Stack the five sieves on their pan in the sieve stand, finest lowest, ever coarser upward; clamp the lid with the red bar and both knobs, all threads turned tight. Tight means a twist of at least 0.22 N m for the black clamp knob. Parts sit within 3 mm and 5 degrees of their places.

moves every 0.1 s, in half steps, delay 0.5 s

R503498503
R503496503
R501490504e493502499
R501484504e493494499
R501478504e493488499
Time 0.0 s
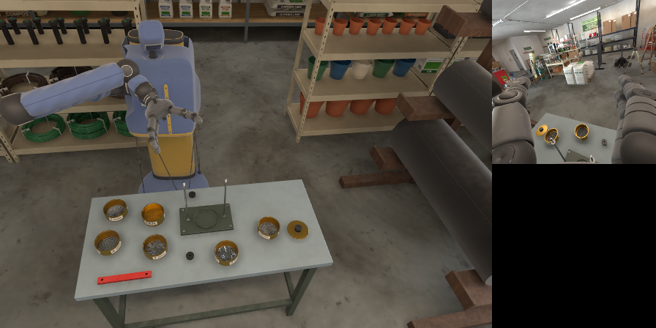C546 R453690470560507420422529444152t500408677i515590678m485590678e302695496

R503472503e493484499
R503464503e493476499
R504458505e493470499
R502450506e494466500
R501450504e494468500
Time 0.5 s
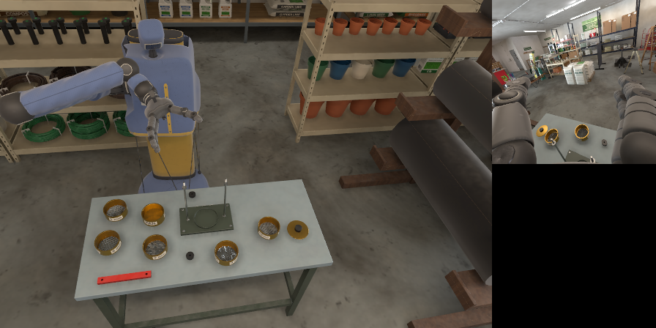C546 R453688470560507420422529444152t500408677i515590678m485590678e302692497

R503454503e493470499
R503458503e493470499
R501460504e493472499
R502460506e493472499
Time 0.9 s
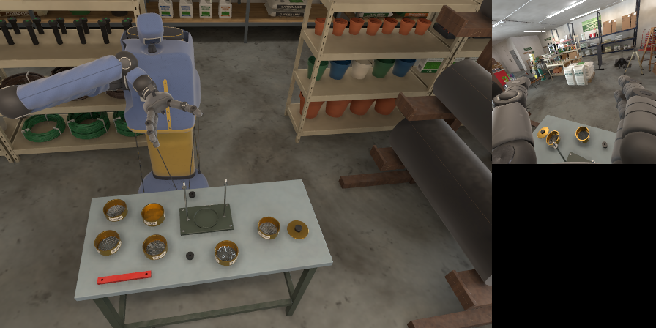C546 R453680470560507420422529444152t500408677i515590678m485590678e302684497

R504460505e495472498
R503460503e495472498
R501460504e492472497
R501454504e493468499
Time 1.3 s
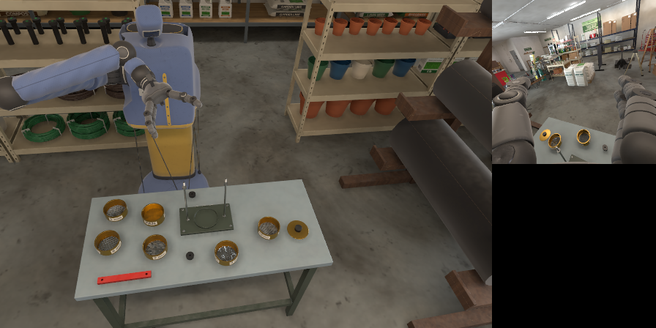C546 R453670470560507420422529444152t500408677i515590678m485590678e302675497

R503456503e493468499
R504458505e493470499
R504460505e493472499
R501460504e493474499
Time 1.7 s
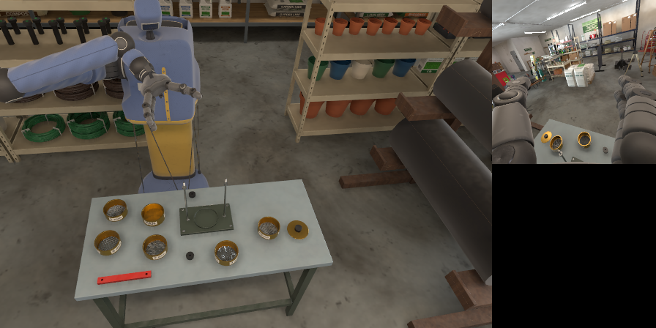C546 R453662470560507420422529444152t500408677i515590678m485590678e302666497

R501460504e492472497
R503456503e493468499
R504456505e493468499
R504458505e493472499
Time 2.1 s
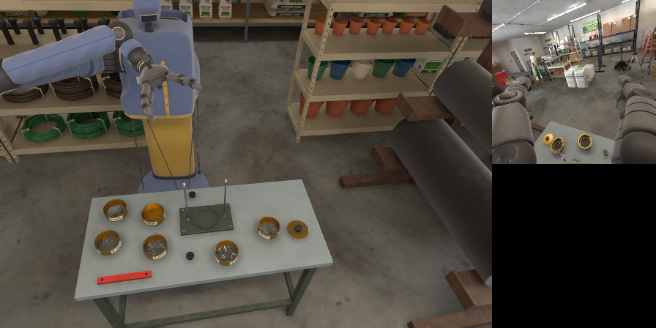C546 R453653470560507420422529444152t500408677i515590678m485590678e302657497

R502462506e492476497
R501460504e492472497
R503456503e493468499
R503456503e493468499
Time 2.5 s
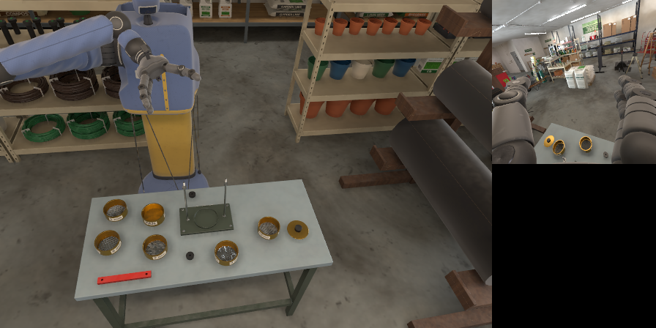C546 R453644470560507420422529444152t500408677i515590678m485590678e302648497

R504456505e493470499
R502458506e493472499
R502462506e492474497
R503456503e490470497
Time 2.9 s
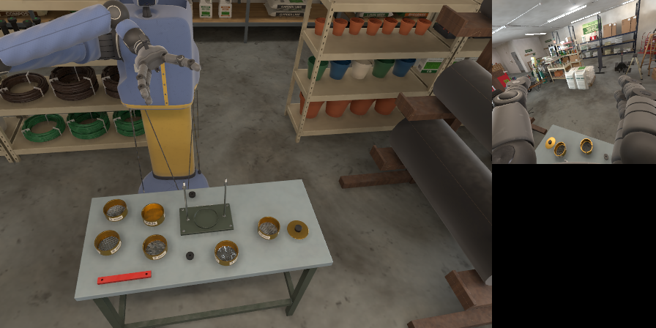C546 R453635470560507420422529444152t500408677i515590678m485590678e302640497

R503454503e491468499
R504458505e493472499
R504460505e493474499
R501462504e490474497
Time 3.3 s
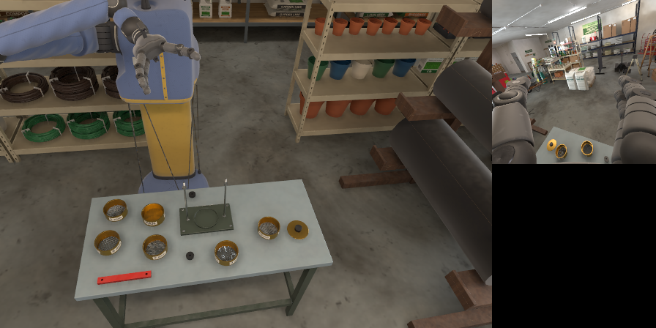C546 R453626470560507420422529444152t500408677i515590678m485590678e302631497

R501458504e490472497
R504456505e492470497
R504454505e493468499
R504458505e493470499
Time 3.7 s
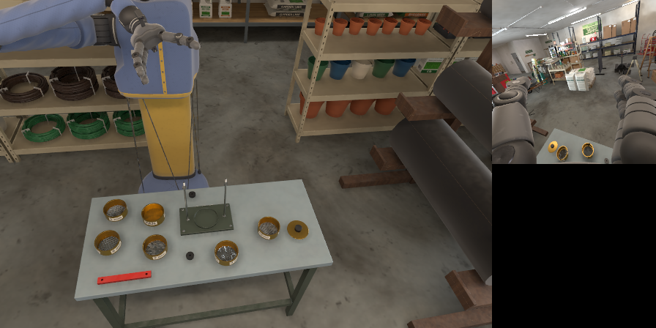C546 R453617470560507420422529444152t500408677i515590678m485590678e302622497

R504462505e490474497
R502466506e491478495
R501474504e491482495
R503482503e490492497
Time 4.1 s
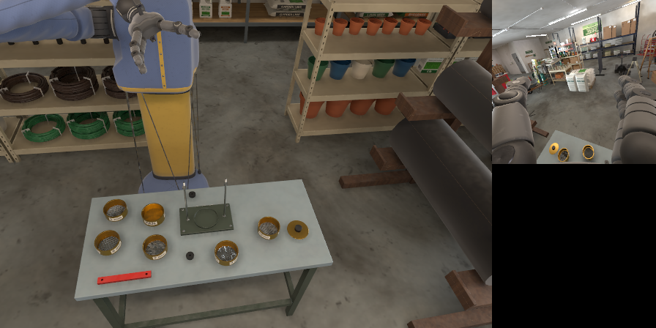C546 R453609470560507420422529444152t500408677i515590678m485590678e302613497

R503488503e491502499
hold
hold
hold
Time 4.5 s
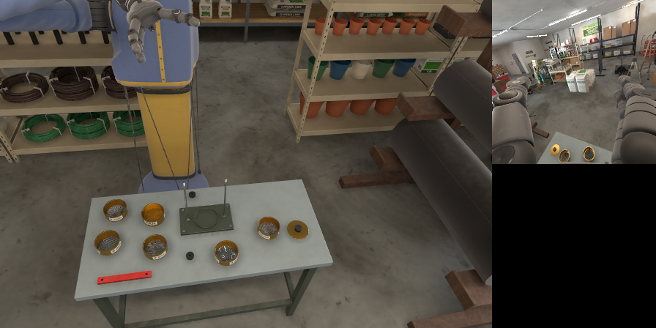C546 R453601470560507420422529444152t500408677i515590678m485590678e302605496

hold
B499503502
B497509507
B494518512
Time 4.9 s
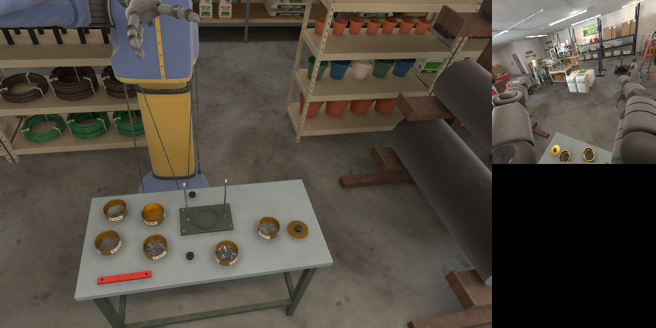C546 R453599470560507420422529444152t500408677i515590678m485590678e302604497

B491526518
B488534524
B486541529
B483547533
B481553537
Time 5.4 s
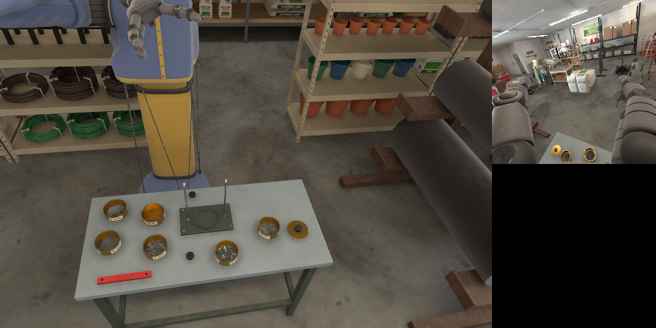C546 R457599471561507421423530443152t500408677i515590678m485590678e310604496

B479558541
B478561544
B476563546
B476564546
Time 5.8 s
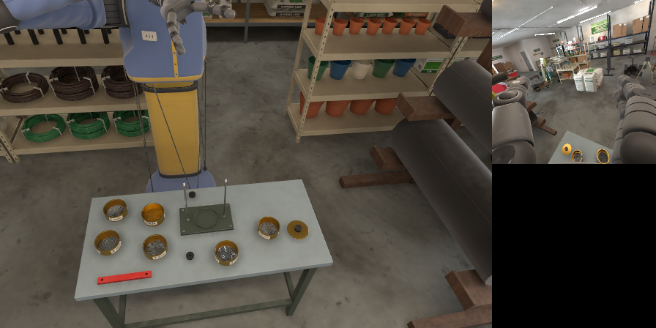C546 R488599485567507426428529437152t500408677i515590678m485590678e340603498

B477564545
B477563544
B477561543
B479558541
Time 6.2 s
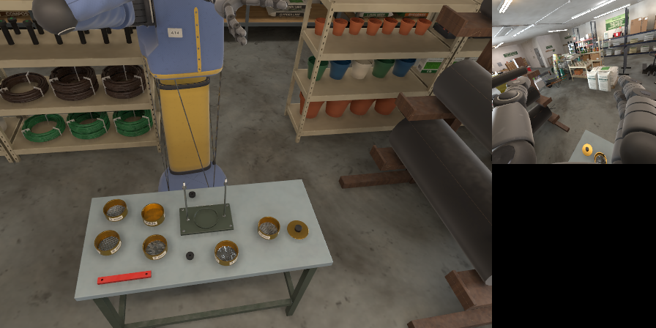C546 R531599510576507435436529429152t500408677i515590678m485590678e385603505

B481553538
B483548534
B485542530
R500498504 B488534524
